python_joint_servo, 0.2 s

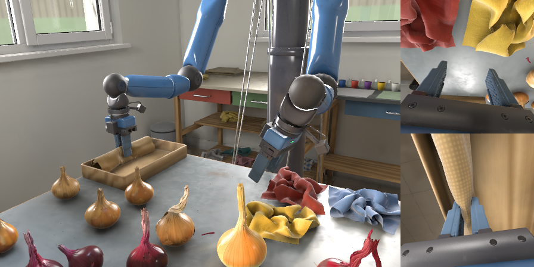R joints 8 21 80 2 -101 -11, 556 -277 42, 0 4 -100, -5 100 4, 18. L joints 13 20 87 26 -109 -98, 550 232 95, 4 -42 -91, 100 -4 6, 70. Torso joints 656. Base. Camera 1262 589 452, -75 -58 -31, -60 80 -3
right.servo_j([0.148, 0.359, 1.398, 0.039, -1.761, -0.187])
right.gripper.move(0.018)
left.servo_j([0.233, 0.352, 1.511, 0.456, -1.895, -1.716])
left.gripper.move(0.070)
torso.move(0.656)
base.move(0.000, 0.000, 0.000)

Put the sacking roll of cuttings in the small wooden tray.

right.servo_j([0.149, 0.364, 1.386, 0.029, -1.758, -0.191])
right.gripper.move(0.012)
left.servo_j([0.232, 0.353, 1.509, 0.455, -1.895, -1.715])
